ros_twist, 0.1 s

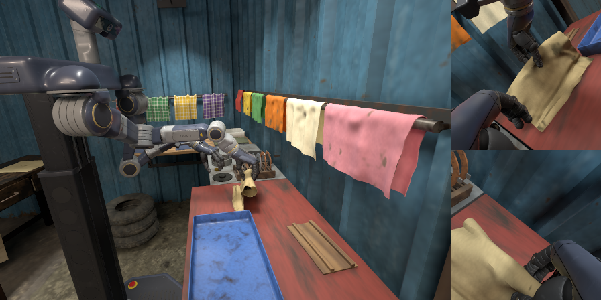R 544 -7 922, 0 0 -100, 100 -1 0, 9, tips 19 37 124, 21 63 126, 4 59 125, -13 55 122, -27 56 109. L 421 164 907, 28 -20 -94, -77 54 -34, 52, tips 15 -13 124, 24 -80 125, 7 -81 125, -10 -40 66, -21 -39 60. Base. Camera 384 -801 1290, 9 95 -29, 99 -11 -5

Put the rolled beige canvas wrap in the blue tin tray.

right_twist: {linear: {x: 0.000, y: 0.000, z: 0.000}, angular: {x: 0.00, y: 0.00, z: 0.00}}
right_gripper: {position: 0.000}
right_thumb: {thumb_x: 0.000, thumb_y: 0.000, thumb_z: 0.000}
right_index: {index_x: 0.000, index_y: 0.000, index_z: 0.000}
right_middle: {middle_x: 0.000, middle_y: 0.000, middle_z: 0.000}
right_ring: {ring_x: 0.000, ring_y: 0.000, ring_z: 0.000}
right_little: {little_x: 0.000, little_y: 0.000, little_z: 0.000}
left_twist: {linear: {x: 0.000, y: 0.000, z: 0.000}, angular: {x: 0.00, y: 0.00, z: 0.00}}
left_gripper: {position: 0.053}
left_thumb: {thumb_x: 0.000, thumb_y: 0.000, thumb_z: 0.000}
left_index: {index_x: 0.000, index_y: 0.000, index_z: 0.000}
left_middle: {middle_x: 0.000, middle_y: 0.000, middle_z: 0.000}
left_ring: {ring_x: 0.000, ring_y: 0.000, ring_z: 0.000}
left_little: {little_x: 0.000, little_y: 0.000, little_z: 0.000}
cmd_vel: {linear: {x: 0.000, y: 0.000}, angular: {z: 0.00}}
